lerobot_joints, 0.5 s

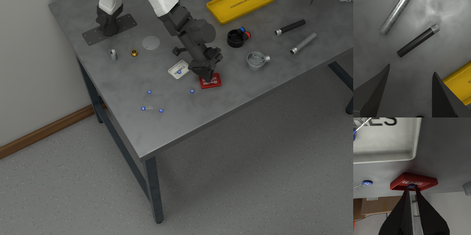R joints 26 13 121 5 91 0, 445 -117 21, 60 27 -75, -43 90 -2, 13. L joints -11 -2 111 64 83 118, 374 302 109, 13 -9 -99, -78 -63 -4, 75. Camera 1150 -624 1232, -45 24 -86, 50 86 -2
{"right_j1.pos": 25.7, "right_j2.pos": 13.3, "right_j3.pos": 120.9, "right_j4.pos": 4.6, "right_j5.pos": 90.8, "right_j6.pos": -0.5, "right_grip.pos": 17, "left_j1.pos": -11.1, "left_j2.pos": -1.8, "left_j3.pos": 111.1, "left_j4.pos": 64.5, "left_j5.pos": 83.3, "left_j6.pos": 117.8, "left_grip.pos": 100}

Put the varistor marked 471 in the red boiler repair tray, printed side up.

{"right_j1.pos": 25.9, "right_j2.pos": 13.9, "right_j3.pos": 121.7, "right_j4.pos": 2.6, "right_j5.pos": 90.8, "right_j6.pos": -0.5, "right_grip.pos": 37, "left_j1.pos": -11.1, "left_j2.pos": -1.8, "left_j3.pos": 111.1, "left_j4.pos": 64.5, "left_j5.pos": 83.3, "left_j6.pos": 117.8, "left_grip.pos": 100}
